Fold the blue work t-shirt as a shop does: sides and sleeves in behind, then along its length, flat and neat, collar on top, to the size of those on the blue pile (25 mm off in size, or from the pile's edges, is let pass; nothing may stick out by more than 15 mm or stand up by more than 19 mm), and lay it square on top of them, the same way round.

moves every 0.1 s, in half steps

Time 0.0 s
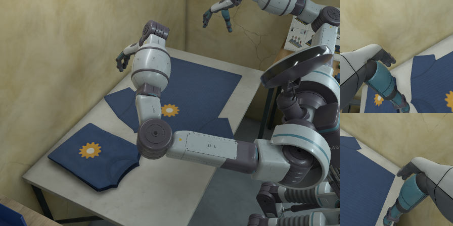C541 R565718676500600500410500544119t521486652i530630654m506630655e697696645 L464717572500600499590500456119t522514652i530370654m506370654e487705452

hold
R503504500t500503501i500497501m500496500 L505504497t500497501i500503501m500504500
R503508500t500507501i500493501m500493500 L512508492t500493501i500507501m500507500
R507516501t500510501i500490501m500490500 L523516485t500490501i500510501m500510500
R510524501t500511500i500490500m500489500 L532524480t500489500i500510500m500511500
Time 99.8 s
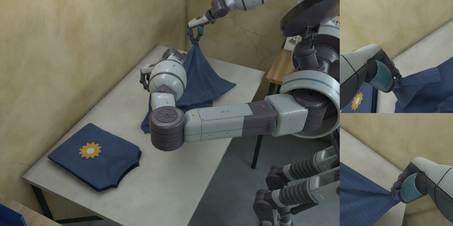C541 R537750695496600502408495539000t519549654i530563655m506563654e671654681 L478750584493600504587508451000t520455654i529436655m506440653e498692452

R501498480 L501498480 B505492500
R500500484 L500500482 B504493500
R502498486 L502500486 B504494500
R502500488 L502498491 B503495500
R501500493 L501500493
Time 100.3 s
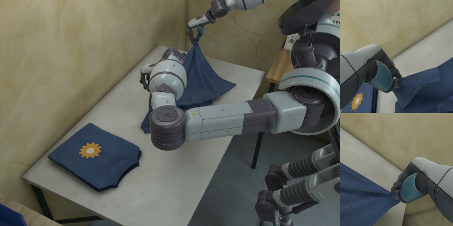C541 R537749695496600502408495539000t519549654i530563655m506563654e671654685 L478750584493600504587508451000t520455654i529436655m506440653e498692452

L500500494 B501498500
R500498497
hold
hold
hold
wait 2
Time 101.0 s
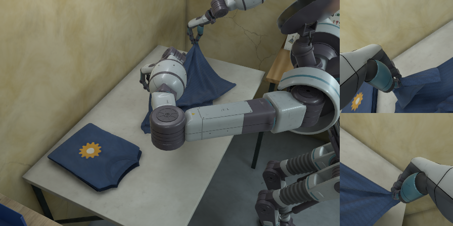C541 R537749695496600502408496539000t519549654i530563655m506563654e670654686 L478750584493600504587508451000t520455654i529436655m506440653e499692452

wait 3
R500496500 L501494498
R503492500 L503486500
R503486500502500501500 L504476498502500501500
R506484500500500503500 L507468498500498503500
R506478500502500504500 L508460496500498503500
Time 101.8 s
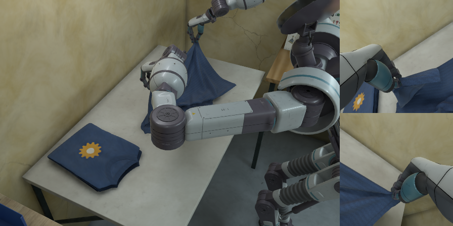C541 R537747695495600502408495539000t519549654i530563655m506563654e672654685 L479746584492600505587509452000t520455654i529436655m506440653e499691452

R507476501502500504500 L510454501500498503500
R506472502502500504500 L508452499e500476500
R506474502 L510450498502498501500e501470498
R506472502502500504500 L510450498502498501500e501474498
R507470501502500504500 L510448498502498504500e501476498
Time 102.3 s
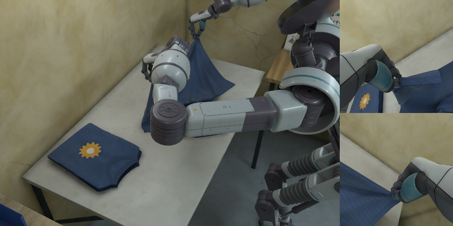C541 R538740695492600504408491539000t519549654i530563655m506563654e677655685 L481733584490599506588511453000t520455654i529436655m506440653e499685452

R508476499502500504500 L510454498e502476501
R507472501502500504500 L510450498500498503500
R506472502 L508448499
R507476501500500503500 L510454498502498501500
R506474502502500504500 L508452499
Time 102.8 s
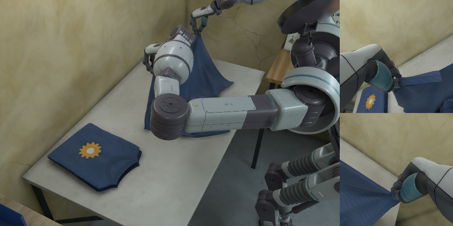C541 R540734695489599505409488539000t519549654i530563655m506563654e682656685 L483721583488599506588514455000t520455654i529436655m506440653e499679452

R506474502502500504500 L510450498500498503500e503470500
R507472501502500504500e520508498 L510450498500498503500
R506472500502500504500e517510499 L510450498502498504500
R507480501 L508460496
R503476503503500503500 L506460500
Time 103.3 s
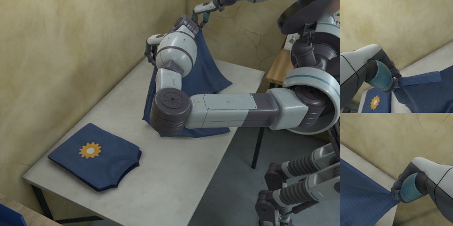C541 R541727696485599506409484538000t519549654i530563655m506563654e687658684 L486709583485599507588517456000t520455654i529436655m506440653e500674452

R503484500 L504472498
R503490500 L504480498500498503500
R502494501499500502500
hold
hold
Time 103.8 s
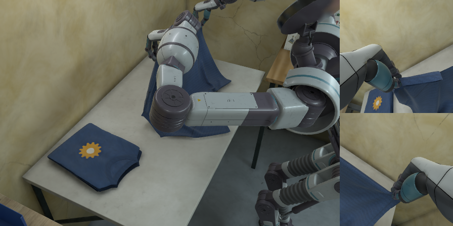C541 R542725696484598506409483538000t519549654i530563655m506563654e689658684 L486705582484598508588518457000t520455654i529436655m506440653e500672452

hold
hold
hold
hold
hold
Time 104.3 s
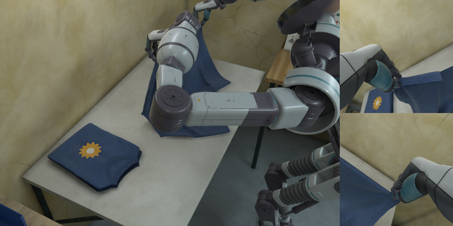C541 R542725696484599506409483538000t519549654i530563655m506563654e689658684 L486705582484598508588518457000t520455654i529436655m506440653e500672453

hold
hold
hold
hold
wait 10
R496504502 L495502503
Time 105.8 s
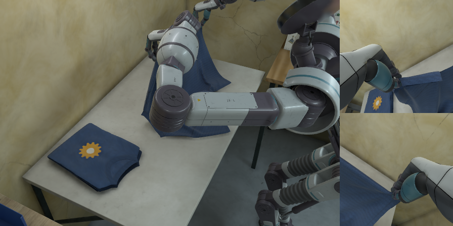C541 R542725696484599506409483538000t519549654i530563655m506563654e689658684 L486705583484598508588518457000t520455654i529436655m506440653e500672453

R491508505 L489508507e500496500
R482514509502502501500 L481514510
R477520512 L476520513502500501500
R472524515502500501500 L470522517
R467530517500500503500 L465528517502500504500
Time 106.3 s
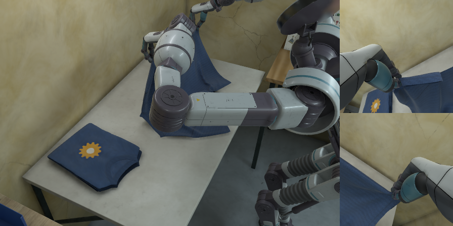C541 R537729699483598507410482539000t519549654i530563655m507563654e683656685 L481709586484598508588518457000t520455654i529436655m506440653e500673454

R466530519502500504500 L463530519
R466532519 L462532520
R466530519502500504500 L463532519502500501500
R466532519 L463532519502500504500e497514510
R467530517502500504500 L465532517e497516510
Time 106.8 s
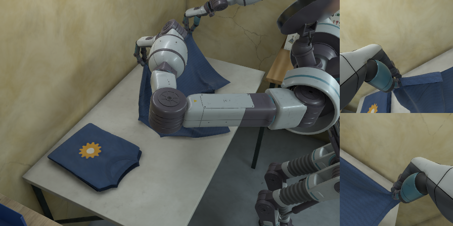C541 R528737703481598508410479539000t519549654i530563655m507563654e673654686 L471717591481598509588521457000t520455654i529436655m506440653e498678458

R468528520 L465532520502500504500e497516510
R469534518 L466536519503500503500e497518510
R466530519502500504500 L463530519e497514513
R469534515 L465534517502500504500
R469530518502500504500 L465532517
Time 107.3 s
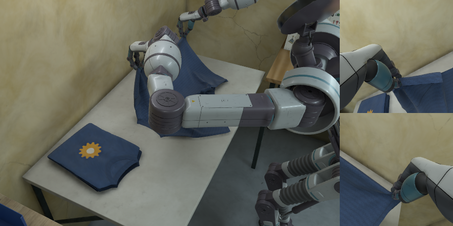C541 R520745708479597509410477538000t519549654i530563655m507562654e662656686 L462726596479597510587523457000t520454654i529436655m506440653e497682461

R469528518 L469532518
R470532517503500503500 L467536517502500504500
R470532517502500504500 L467536517
R469532518502500504500 L466536516
R467530517 L467534517503500503500e498516512
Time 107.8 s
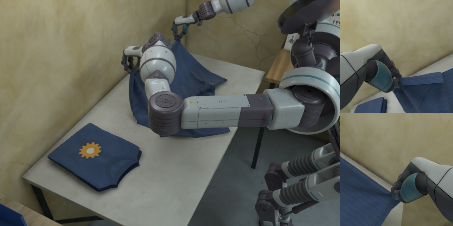C541 R512753712477597510411475538000t519549654i530563655m507562654e653659687 L454734600477597511587525457000t520454654i529436655m506440653e497688465

R470532517503500503500 L469536518
R470532517 L467534517502500504500
R470532517502500504500 L467536517
R470532517 L469538515502500504500
R472534515 L469538515
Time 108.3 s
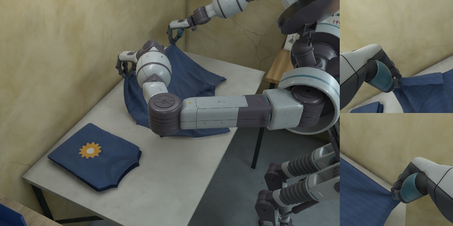C541 R504762716475596511411473537000t519548654i530563655m507562654e644665687 L446744604475596512586528458000t520454654i529436655m506440654e496693470

R470530517502500504500 L470536517e500516516
R470530517 L469538515503500503500e500516518
R473534517 L469540515502500504500
R470532514502500504500 L470538517
R472534515 L470538514500500503500
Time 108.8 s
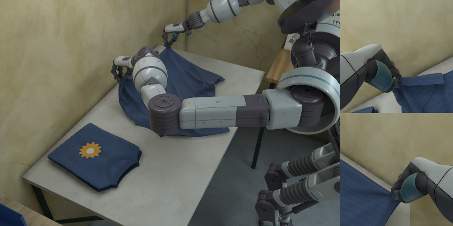C541 R496769720473595511412470537000t519548654i530563655m507562654e635672687 L438753608474596513586529458000t520454654i529436655m506439654e496697475

R472534518 L470540514502500504500
R470530517502502504500 L472538515
R473532514 L472540515503500503500e502520523
R474534515 L470540514e502518523
R472532515502500504500 L472540515502500504500e503522521
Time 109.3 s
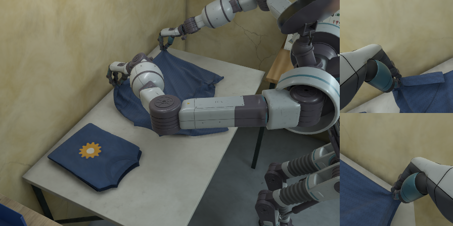C541 R489778724471595512413469538000t519548654i530563655m507562654e628680686 L431763612472595514585531458000t520454654i529436655m506439654e497703481

R472534515 L473544514e503526524
R475534518 L471542512502500504500e503524524
R476528513503500503500 L476534513
R479524509 L480530512
R487520510 L484524507
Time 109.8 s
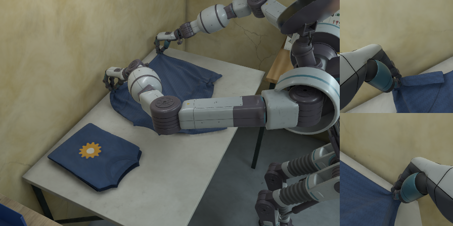C541 R483785727470594514413467537000t519548654i530563655m507562654e621689684 L424772616470594515585533459000t520454654i529436655m506439654e498708487

R489510507500500503500 L489516504502500501500
R495506503 L496508502
hold
hold
hold
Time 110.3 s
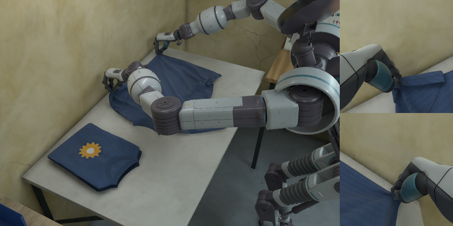C541 R482786728469594513414466537000t519548654i530563655m507562654e619691684 L424774616470594515585534459000t520454654i529436655m506439654e498710488

hold
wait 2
R500500503 L500500503
R502500504 L502502504
R502502507 L505504507
R504502511 L506504508
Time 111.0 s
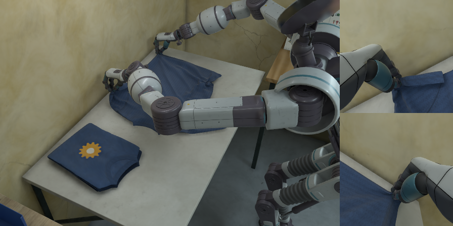C541 R483786728468594514414466537000t519548654i530563655m507562654e619691684 L424774617470594515585534459000t520454654i529436655m506439654e498711488

R506502515 L508504512
R507502516 L508506512
R507504516 L510508513
R507504516 L510508513
R506504518 L510506513
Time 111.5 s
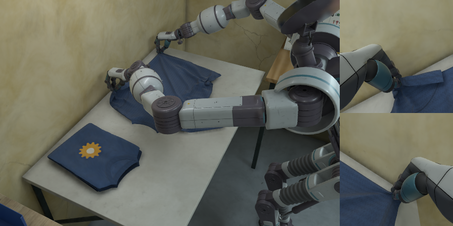C541 R484787732468594513414466537000t519548654i530563655m507562654e619691683 L426776620470594515585534459000t520454654i529436655m506439654e499712491

R506504518 L510506513e501498511
R506504515 L508506512
R505502512 L507506511
R505502509 L505504507
R502500507 L503502505
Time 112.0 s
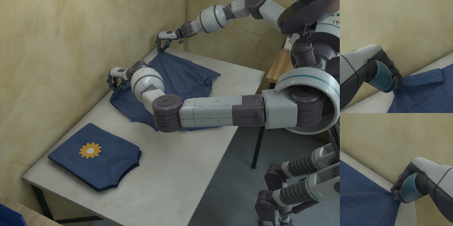C541 R486788736468594513414466537000t519548654i530563655m507562654e618691683 L428777623470594515584534459000t520454654i529436655m506439654e499712493

hold
L502500501
R500502500
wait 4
R503496500 L501494498
R505494497498500499500 L504488498
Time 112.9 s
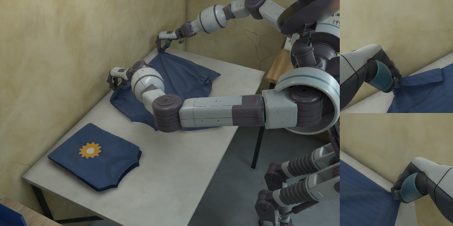C541 R486788736469594514414466537000t519548654i530563655m507562654e618691683 L428777623470594515585534459000t520454654i529436655m506439654e499712493

R509488495500500497500 L508478496498500499500
R514484493500500497500 L511474496
R519480493498500496500 L515466494498500496500
R521480491 L518462494498500496500e495472488
R520476488498500496500 L521458494497500495500e495466488
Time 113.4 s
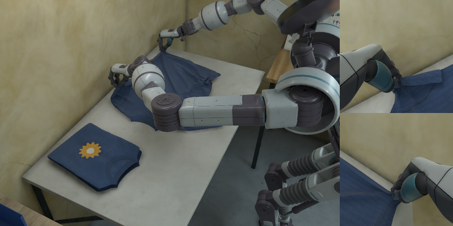C541 R489784734471595513413468537000t519548654i530563655m507562654e620684684 L432770622472595514585532458000t520454654i529436655m506439654e498708491

R523480488497500495500 L521462491497500495500e495470488
R522478487497500495500 L525464492
R522480487498500493500 L522464490498500496500
R523480488 L523466491497500495500
R522480487498500496500 L525464492497500495500
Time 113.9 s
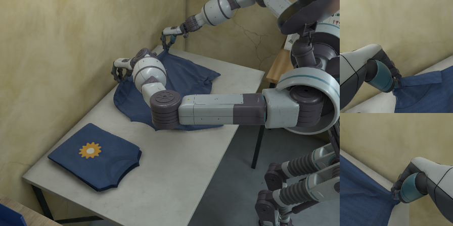C541 R495779731474596511412472538000t519548654i530563655m507562654e623673683 L437761619475596512586528458000t520454654i529436655m506439654e497702488

R526482491497500495500 L526466491497500495500
R523478488497500495500 L529466490497502495500e497474485
R524478487498500493500 L527466489498502496500e497472485
R526480485498500493500 L529466488498502496500
R526478485 L533466489497502495500
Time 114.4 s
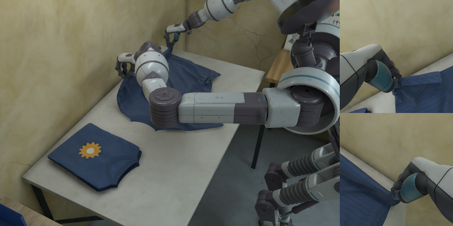C541 R501774728478597509411477538000t519549654i530563655m507562654e624662682 L445752617478597511587524456000t520454654i529436655m506439654e496697484

R527478486497500495500 L534468487497502495500
R526482488497500495500 L534470487497502495500
R524482487498500493500 L533474486498502493500
R523490485498500493500 L531482485498502493500
R522492487 L534490487497502495500e500486484
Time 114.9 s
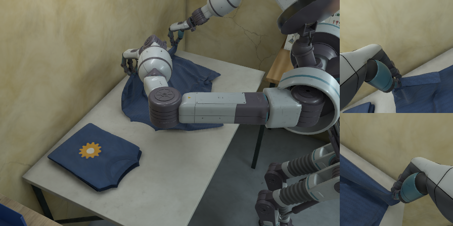C541 R508769725483598508410481539000t519549654i530563655m507562654e626652679 L453746613483598509587519454000t520454654i529436655m506440653e496693480

R521498491497500495500 L532498487497502495500e500488484
R519502493497500495500 L532504487497502495500e500492484
R516504490498500493500 L531512485497502495500
R517510489 L530516483498502496500
R515510489500500494500 L533520486498504496500
